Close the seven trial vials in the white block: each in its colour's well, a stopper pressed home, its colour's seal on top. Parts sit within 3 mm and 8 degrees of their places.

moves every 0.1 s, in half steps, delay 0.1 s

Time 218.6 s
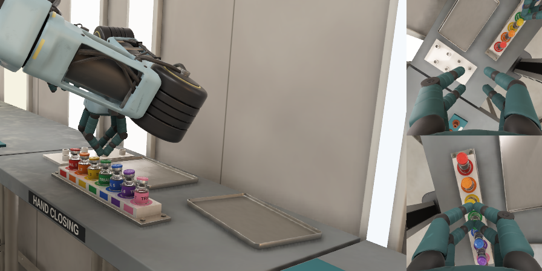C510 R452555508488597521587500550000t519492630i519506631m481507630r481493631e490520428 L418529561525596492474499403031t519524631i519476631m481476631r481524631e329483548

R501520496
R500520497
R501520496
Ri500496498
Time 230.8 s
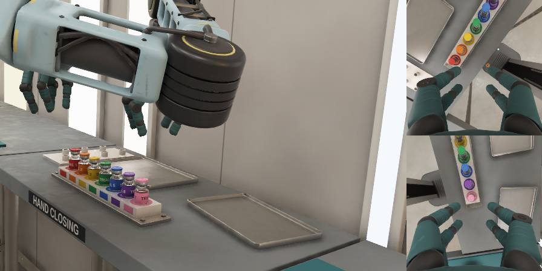C510 R482535474491598515587500550046t519469631i519531631m481531631r481470631e501508395 L423535513517598495474500403045t519531631i519469631m481470631r481531631e346476550

hold
hold
hold
hold
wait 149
done
